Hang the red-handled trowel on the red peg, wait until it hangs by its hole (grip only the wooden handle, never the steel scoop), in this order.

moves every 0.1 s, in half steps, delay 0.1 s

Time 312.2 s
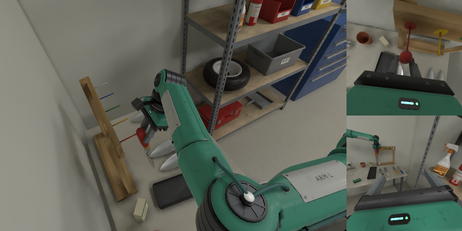C548 R681593465401511496493472596110e766670441 L474642350456586475451501587028e525586274

L492498493
L492498493
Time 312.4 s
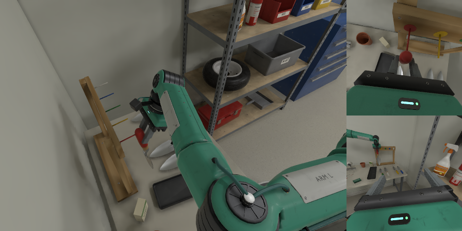C548 R681593465401511496493471596110e766670441 L473642349456586475451501587028e525586274

L492498493
L492498493
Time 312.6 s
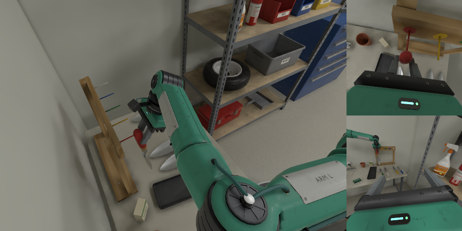C548 R681593465401511496493471596110e766670441 L472642349456586475451501587028e525586274

L491498491
L491500491
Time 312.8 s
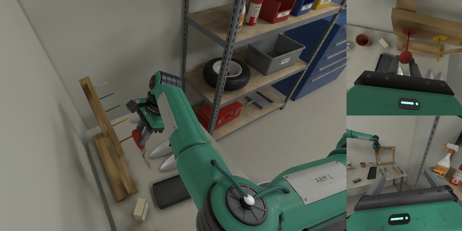C548 R681593465401511496493472596110e766670441 L471642348456586475451501587028e525586273

L492498493
L492498493
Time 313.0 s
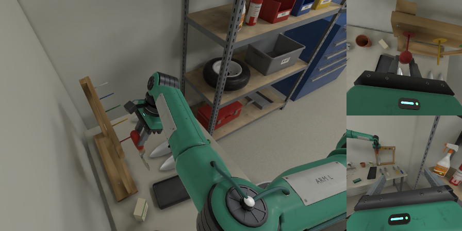C548 R681593465401511496493472596110e766670441 L470642348456586475451501587028e525587273

L492498493
L492498493
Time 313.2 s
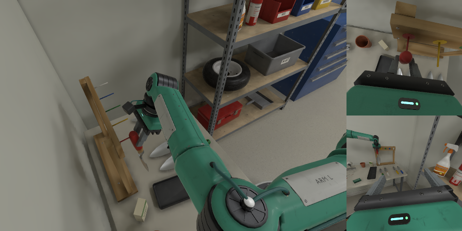C548 R681593465401511496493471596110e766670441 L469642347456586475451501587028e525587273

L492498493
L492498493
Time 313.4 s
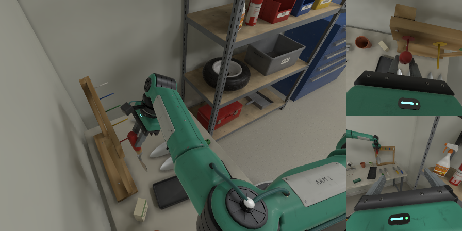C548 R681593465401511496493472596110e766670441 L468643346456586475451501587028e525587273

L492498493
L492498493
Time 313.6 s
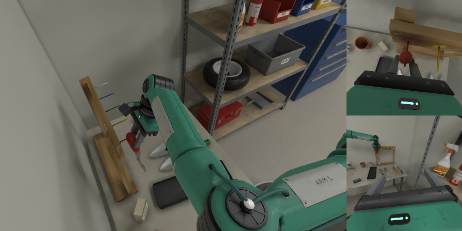C548 R681593465401511496493472596110e766670441 L467643346457586475451501587028e525587273

L492498493
L492500493
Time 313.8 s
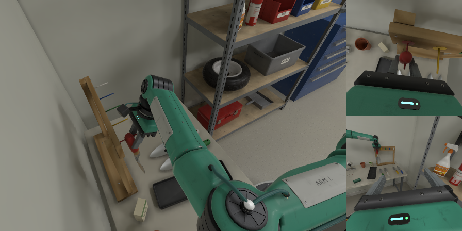C548 R681593465401511496493471596110e766670441 L466643345456586475451501587028e525587273

L492500493
L495500496
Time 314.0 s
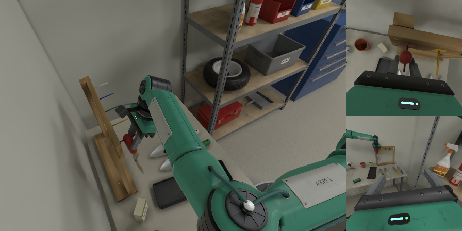C548 R681593465401511496493471596110e766670441 L464643344456586475451501587028e525588272

hold
L501500497
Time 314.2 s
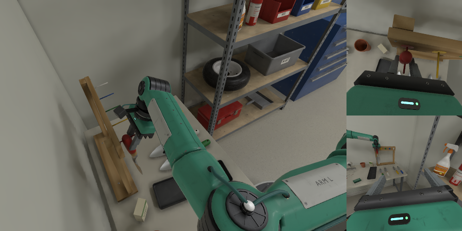C548 R681593465401511496493471596110e766670441 L464643344456586475451501587028e525588272

hold
L502500499500500500533
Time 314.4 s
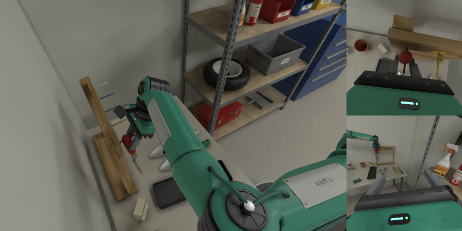C548 R681593465401511496493472596110e766670441 L464643344456586475451501587028e525588272

L502502499
hold
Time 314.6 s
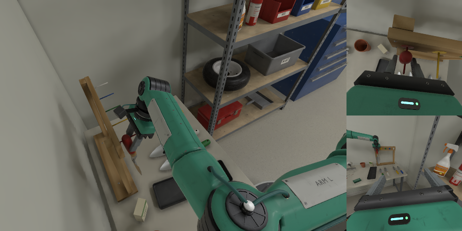C548 R681593465401511496493472596110e766671441 L464643344456586474451501587060e525588272

hold
hold
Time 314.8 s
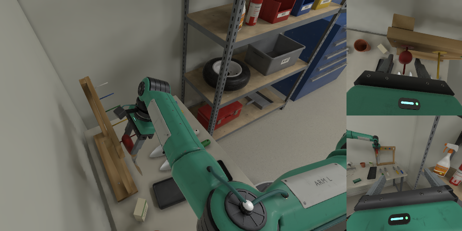C548 R681593465401511496493472596110e766671441 L464644344456586474451501587061e525588272

L510496502
L520494508e497506504
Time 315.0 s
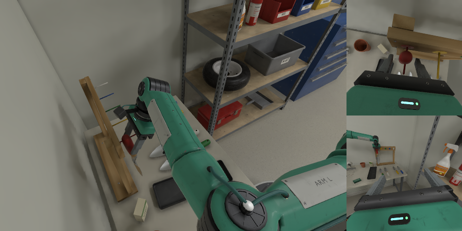C548 R681593465401511496493471596110e766670441 L464644344456586475451501587061e525588272

L536490517e497506506
L555488528
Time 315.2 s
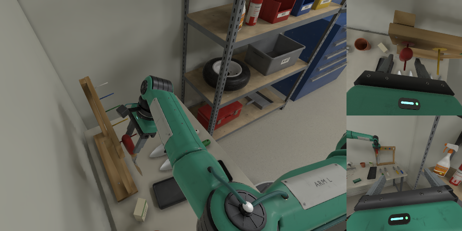C548 R681593465401511497493471596110e766670441 L466643345456586475451501587061e525588272

L571480537
L581474543
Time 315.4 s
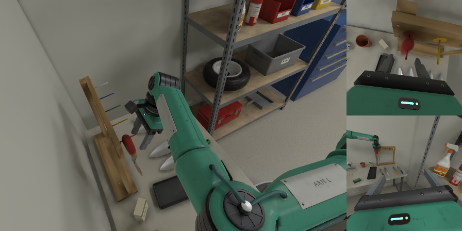C548 R681593465401511496493471596110e766670441 L475641350456586475451501587061e524588274

L579472542
L570472538
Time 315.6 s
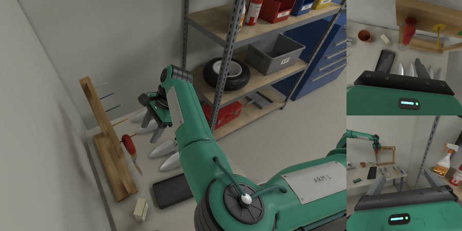C548 R681593465401511496493472596110e766670441 L481639354456586475451500587061e524587275

L552476527
L535482515
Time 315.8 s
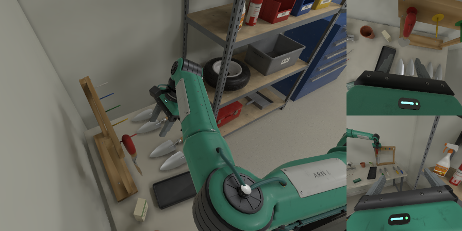C548 R681593465401511496493472596110e766670441 L488636358456586475451500587061e524585278

L520490508
hold
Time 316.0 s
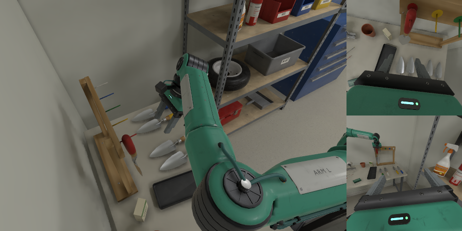C548 R681593465401511496493472596110e766670441 L491635359456586475451500587061e523584279

hold
hold
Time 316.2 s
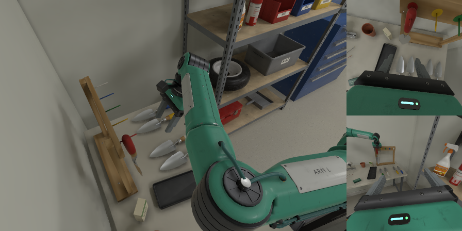C548 R681593465401511496493471596110e766670441 L491635359456586475451501587061e523584280

hold
hold
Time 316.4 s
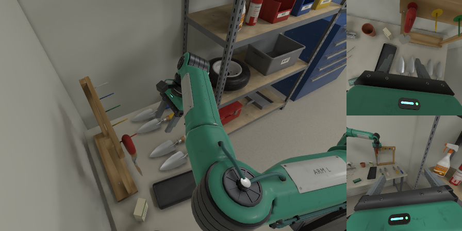C548 R681593465401511496493472596110e766670441 L491635359456586475451501587061e523584280

hold
hold
